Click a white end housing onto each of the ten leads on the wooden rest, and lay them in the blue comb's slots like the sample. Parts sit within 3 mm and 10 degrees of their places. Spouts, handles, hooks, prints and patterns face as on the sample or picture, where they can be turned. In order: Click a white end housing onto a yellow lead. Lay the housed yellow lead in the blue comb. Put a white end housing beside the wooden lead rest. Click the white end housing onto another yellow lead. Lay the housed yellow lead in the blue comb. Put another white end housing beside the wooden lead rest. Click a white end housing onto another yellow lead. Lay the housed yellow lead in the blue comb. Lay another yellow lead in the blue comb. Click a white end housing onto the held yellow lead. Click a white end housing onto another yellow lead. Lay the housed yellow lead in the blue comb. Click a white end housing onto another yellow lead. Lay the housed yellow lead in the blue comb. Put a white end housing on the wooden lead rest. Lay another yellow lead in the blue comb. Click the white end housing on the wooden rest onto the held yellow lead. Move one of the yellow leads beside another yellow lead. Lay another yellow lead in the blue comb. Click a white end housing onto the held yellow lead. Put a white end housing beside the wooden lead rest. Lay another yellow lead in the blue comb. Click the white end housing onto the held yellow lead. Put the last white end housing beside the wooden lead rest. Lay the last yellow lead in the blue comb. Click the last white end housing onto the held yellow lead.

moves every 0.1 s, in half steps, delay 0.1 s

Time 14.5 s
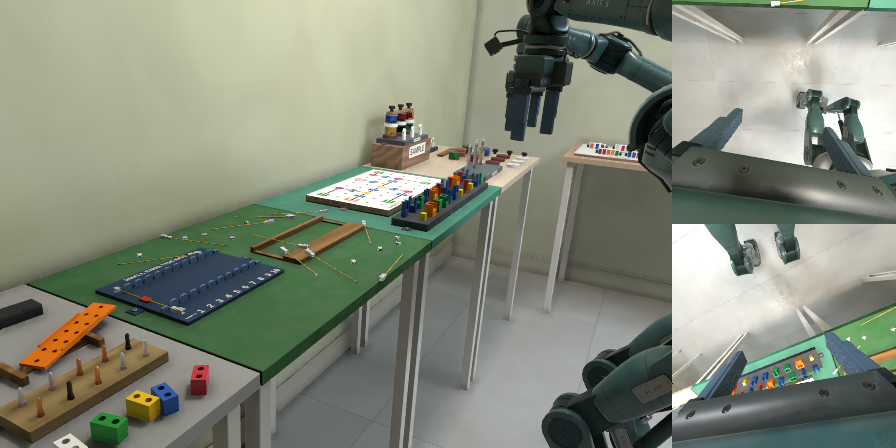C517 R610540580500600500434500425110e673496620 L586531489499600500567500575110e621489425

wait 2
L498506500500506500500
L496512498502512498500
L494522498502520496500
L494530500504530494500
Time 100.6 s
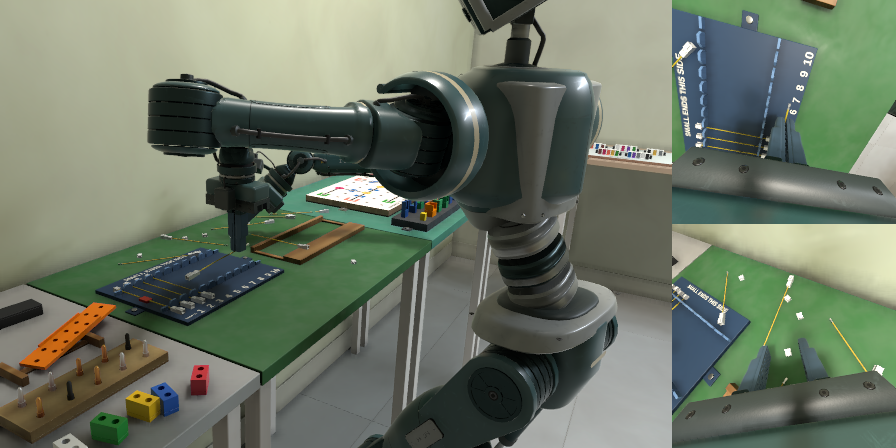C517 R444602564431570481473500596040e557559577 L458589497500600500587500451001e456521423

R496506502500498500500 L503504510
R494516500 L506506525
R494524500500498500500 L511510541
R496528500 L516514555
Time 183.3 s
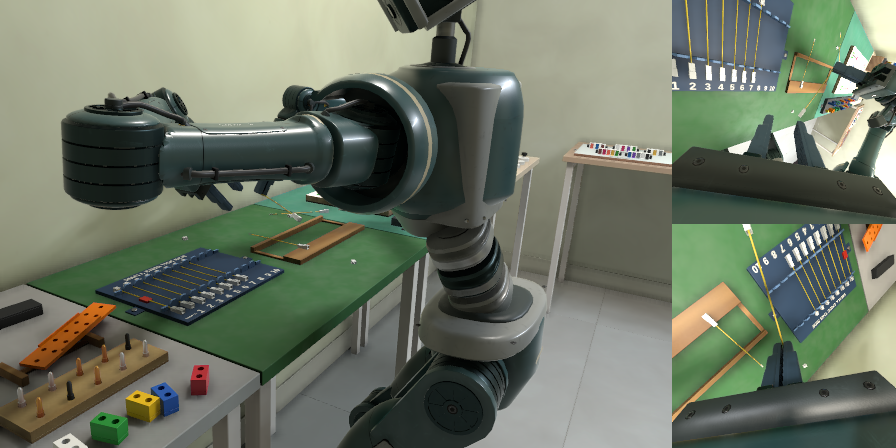C517 R465572537461583460442444441002e545537604 L462561495535571561536430562044e447523384

R531454412472454524500 L551490590e447472592
R524466424477462518500 L546494578e459474587
R513486441483474511500 L536506559e471484568
R499504458492486505500 L525514540502500498500e482492549
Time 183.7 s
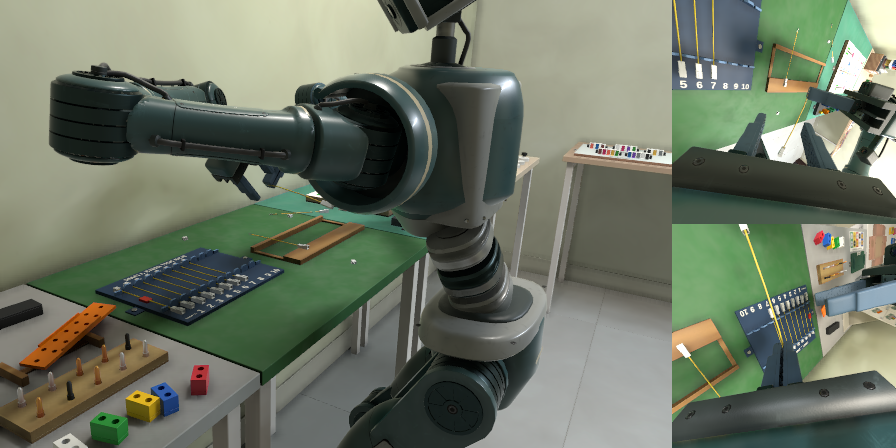C517 R469566522464571440464430439002e545541603 L470561510535571561536430562050e438518402

R494512475496494502500 L514516523e490500527
R495512488 L507512513
R498506496
hold
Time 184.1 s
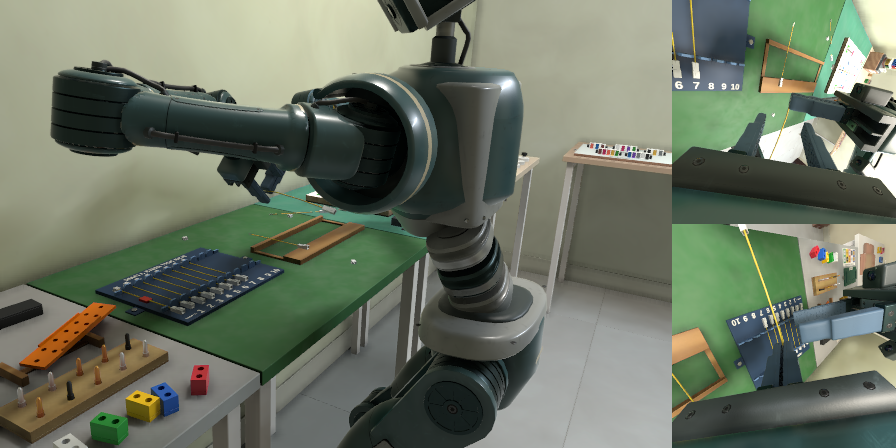C517 R468568520465571438465429439002e543543602 L472563512535571561535429561050e436517406

hold
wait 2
L500502502500500500462
L500502506
L501506512
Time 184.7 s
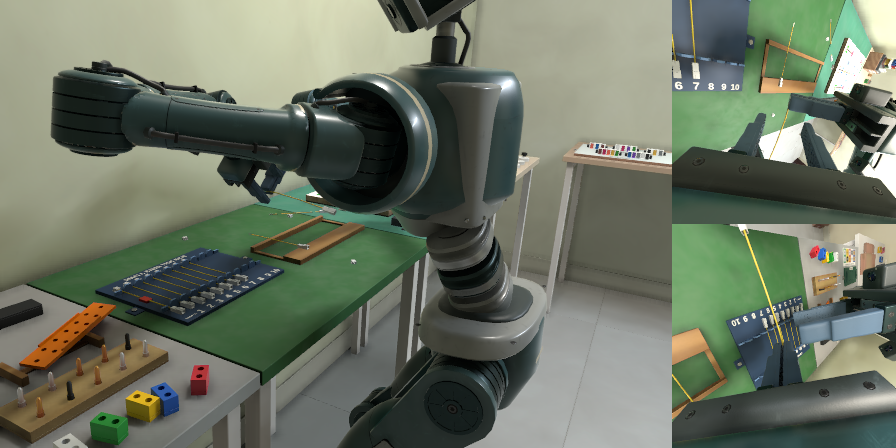C517 R468568519465571438465429439002e543543602 L472563512535571561535429561042e436518406

L503510516
L505514516
L507514515
L505512510
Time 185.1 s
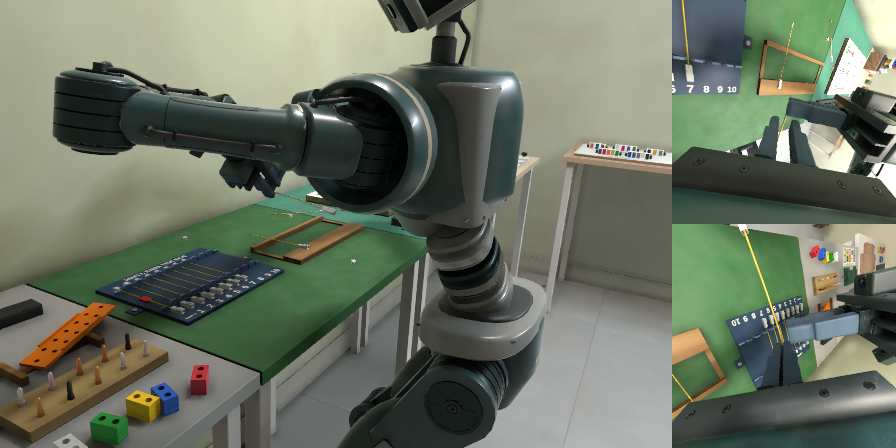C517 R468568520465571439465429439002e543543602 L472565516535571562535429561012e435518410

L504508506
hold
hold
hold
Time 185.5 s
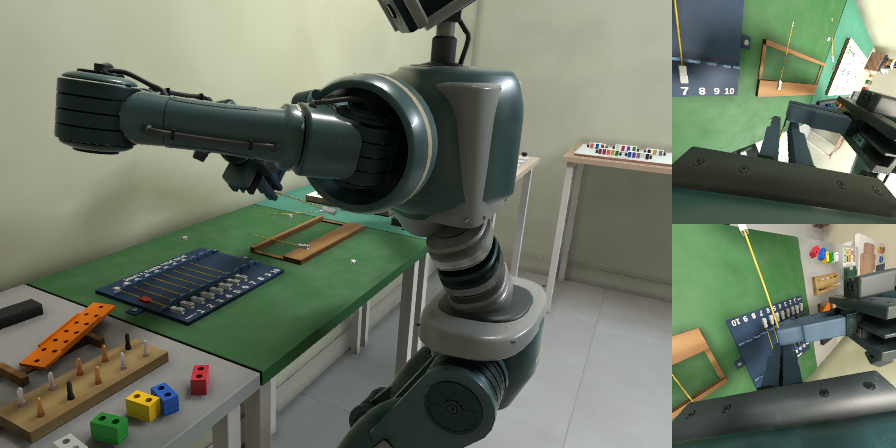C517 R468568520465571439465429439002e543543602 L473567517535571561535429561012e435518411

L500500500500500500488
hold
hold
hold
hold
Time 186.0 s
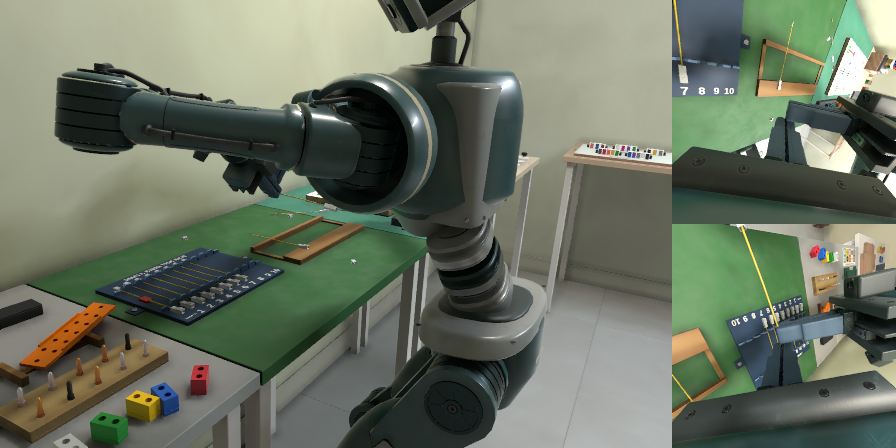C517 R468568519465571439465429439002e543543602 L473567517535571562535429561001e435518411

hold
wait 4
R500500500500500500510
hold
hold
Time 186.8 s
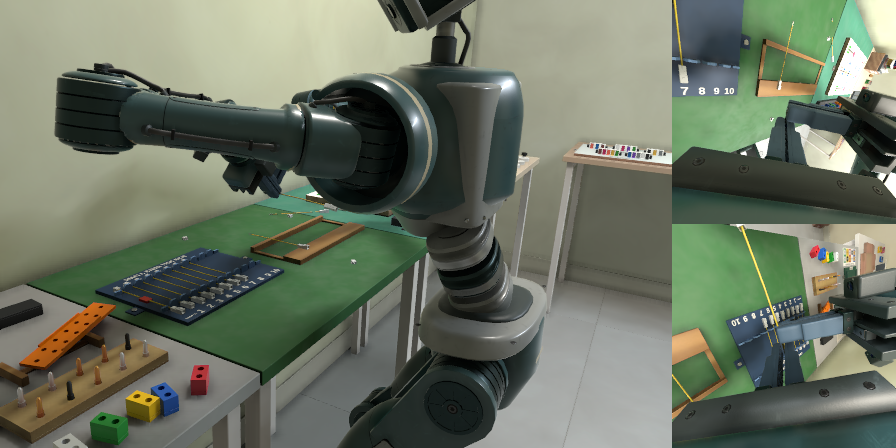C517 R468568519465571439465429439012e543543602 L473567517535571561535429561001e435518411

hold
R500498502
R502494506
R507486513 L500502500498502502500
R516480521500500498500 L500504500496506502500
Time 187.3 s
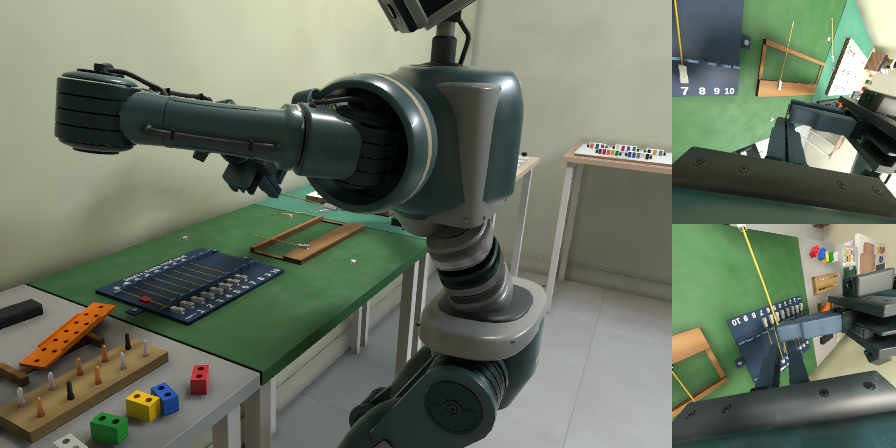C517 R469566521465571438465429439012e544542603 L473567517535571560536430562001e435518412

R526488526505502492500 L498514500489516507500
R538510523507504483500 L496528496483530513500
R551534518508508471500 L496540494476544520500
R563552517509510459500 L496548494472552528500
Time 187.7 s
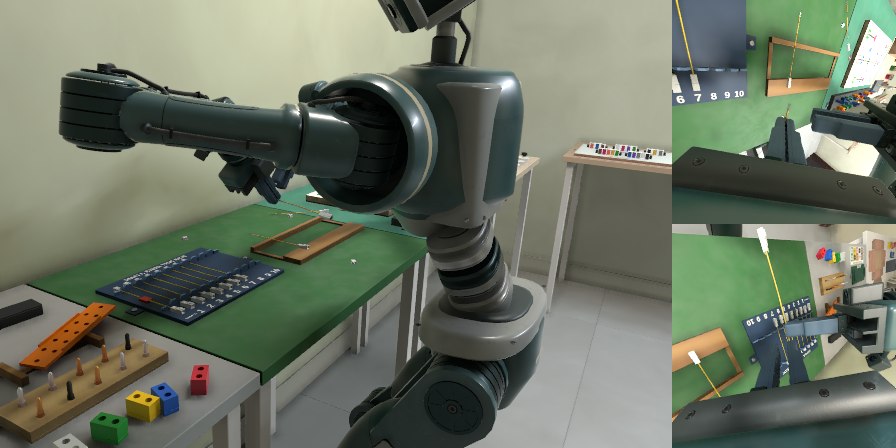C517 R477568525472577443455437437012e549540604 L473572516539580545553440560001e433519419

R569562517508512450528 L496552494471558536500e497480594
R573566518506516448500 L495554492473560538500e503476592
R573566518502518448500 L493552491479560540500e509480589
R573566520496520448500 L495552492483560543500e512486581
